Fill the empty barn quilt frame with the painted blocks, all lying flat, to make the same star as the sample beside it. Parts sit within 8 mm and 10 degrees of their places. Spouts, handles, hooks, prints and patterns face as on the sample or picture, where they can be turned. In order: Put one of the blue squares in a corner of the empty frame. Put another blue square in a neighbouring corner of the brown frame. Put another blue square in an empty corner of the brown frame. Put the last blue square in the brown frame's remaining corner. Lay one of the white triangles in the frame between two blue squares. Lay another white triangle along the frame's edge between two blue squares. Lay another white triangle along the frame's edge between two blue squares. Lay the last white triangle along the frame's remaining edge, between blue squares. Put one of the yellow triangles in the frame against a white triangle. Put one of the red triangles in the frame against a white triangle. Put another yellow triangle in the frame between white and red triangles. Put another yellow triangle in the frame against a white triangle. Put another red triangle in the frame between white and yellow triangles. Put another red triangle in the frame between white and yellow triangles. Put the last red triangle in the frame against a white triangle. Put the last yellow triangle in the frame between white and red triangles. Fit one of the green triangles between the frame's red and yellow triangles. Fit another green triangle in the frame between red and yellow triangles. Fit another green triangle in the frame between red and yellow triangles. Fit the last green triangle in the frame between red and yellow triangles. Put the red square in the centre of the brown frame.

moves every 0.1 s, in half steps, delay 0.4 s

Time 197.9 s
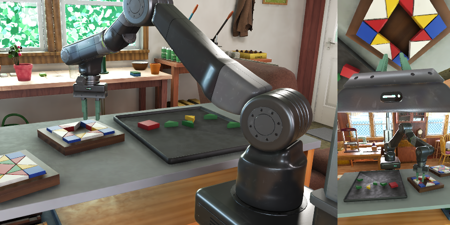C515 R434587550500600500400500505033e487490485

R595498541500482500500
R596498543500482500500
R596498543499484498500
R594498544499484498500
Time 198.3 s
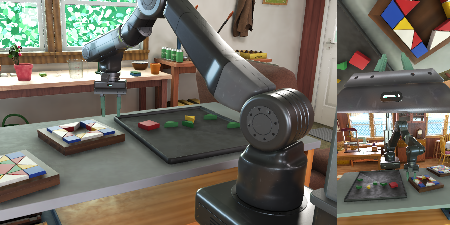C515 R451586559500600500400500493041e496484489

R593498542500484500500
R595498541502484499500
R596498543502484499500
R596498543500482500500
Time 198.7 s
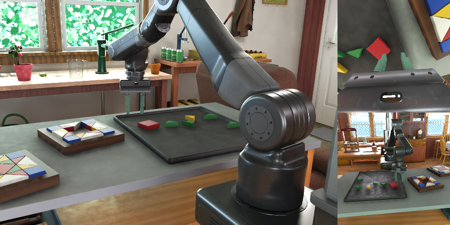C515 R472586568500600500402500480041e507482495

R594498544500482500500
R593500542500484500500
R593502542502484499500
R587504538502484499500
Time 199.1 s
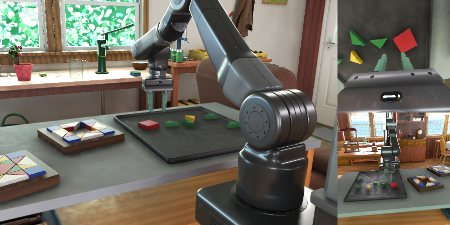C515 R493585578500600500405500468041e517481501

R570510530500484500500
R549514522500484500500
R529518511501486497500
R515514504501490497500
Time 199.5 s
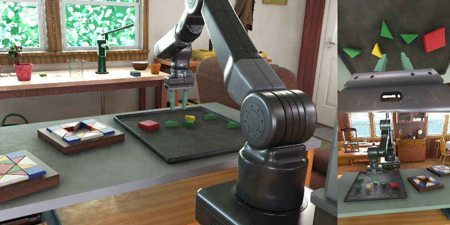C515 R513586588500600500410500456041e527483507

R504508500
hold
hold
hold
